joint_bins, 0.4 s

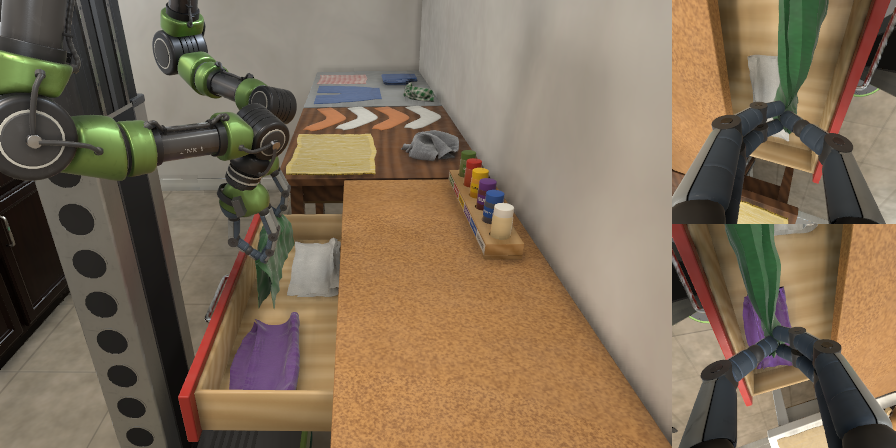R joints -44 -29 113 18 -103 45, 204 -90 905, 25 0 -97, 97 0 25, 0, tips 0 -16 144, 12 -3 145, -12 -2 145. L joints -42 -32 114 17 -102 42, 193 107 903, 24 0 -97, -97 0 -24, 0, tips 0 5 144, 12 -8 146, -12 -7 146. Torso joints 815. Base. Camera 382 -890 1369, -5 89 -45, 100 4 -2

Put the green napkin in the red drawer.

132 132 112 138 127 122 0 128 128 128 128 128 128 128 128 128 131 133 112 137 125 123 0 128 128 128 128 128 128 128 128 128 128 128 128 128
